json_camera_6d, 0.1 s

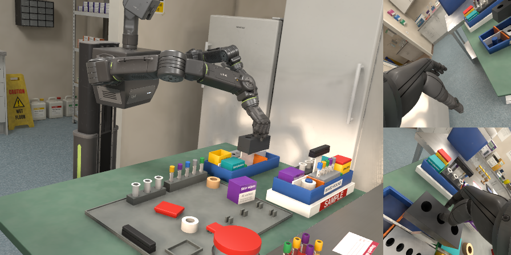R 250 37 1479, -12 95 29, 70 29 -65, 4, tips 14 28 104, 13 51 105, 5 38 53, -9 36 47, -19 36 42. L 243 -157 1864, -9 96 27, -89 -20 41, 81, tips 13 10 103, 18 -89 104, 3 -90 105, -11 -90 102, -24 -88 86. Base. Camera 552, 9 -96 -27
{"right": {"position": [0.250, 0.037, 1.479], "rotation": [0.703, -0.126, 0.700, 0.702, 0.285, -0.653], "gripper": 0.004, "thumb": [0.014, 0.028, 0.104], "index": [0.013, 0.051, 0.105], "middle": [0.005, 0.038, 0.053], "ring": [-0.009, 0.036, 0.047], "little": [-0.019, 0.036, 0.042]}, "left": {"position": [0.243, -0.157, 1.864], "rotation": [-0.442, 0.200, -0.874, -0.892, -0.196, 0.406], "gripper": 0.081, "thumb": [0.013, 0.010, 0.103], "index": [0.018, -0.089, 0.104], "middle": [0.003, -0.090, 0.105], "ring": [-0.011, -0.090, 0.102], "little": [-0.024, -0.088, 0.086]}, "base": [0.000, 0.000, 0.000]}

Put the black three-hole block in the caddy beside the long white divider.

{"right": {"position": [0.247, 0.066, 1.488], "rotation": [0.700, -0.128, 0.702, 0.704, 0.284, -0.651], "gripper": 0.000, "thumb": [0.016, 0.050, 0.095], "index": [0.017, 0.031, 0.096], "middle": [0.005, 0.038, 0.053], "ring": [-0.009, 0.036, 0.047], "little": [-0.018, 0.036, 0.042]}, "left": {"position": [0.242, -0.157, 1.865], "rotation": [-0.442, 0.200, -0.874, -0.892, -0.196, 0.406], "gripper": 0.081, "thumb": [0.013, 0.010, 0.103], "index": [0.018, -0.089, 0.104], "middle": [0.003, -0.090, 0.105], "ring": [-0.011, -0.090, 0.102], "little": [-0.024, -0.088, 0.086]}, "base": [0.000, 0.000, 0.000]}
